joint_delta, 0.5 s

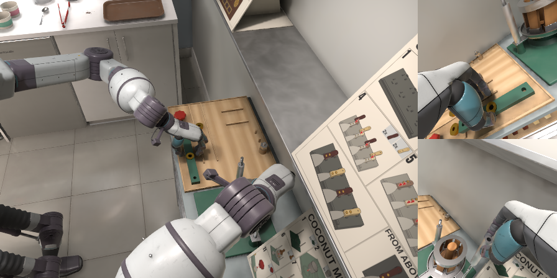R joints 120 57 -75 83 96 -57 2, 883 -321 317, 11 23 -97, 89 42 20, 6, tips 22 39 153, 24 75 154, 8 56 79. L joints 94 36 -70 112 37 -89 67, 746 52 66, 1 4 -100, -100 0 -1, 41, tips 21 -27 153, 30 -89 154, 5 -89 154. Torso joints 420. Base. Camera 633 -705 1027, 16 63 -76, 98 -22 2

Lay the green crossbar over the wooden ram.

R489502501504496509499494t501513496i502488496m500500500 L500500500500500500500499t500500500i500500500m500500500 B500500500
